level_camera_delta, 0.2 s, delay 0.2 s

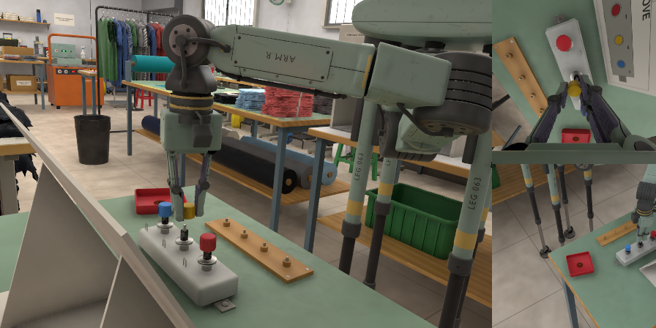R -75 233 584, 0 100 1, -95 0 -32, 21. Camera 1143, 2 27 96, 100 -7 0

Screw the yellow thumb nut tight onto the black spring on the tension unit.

R496507496499500501491
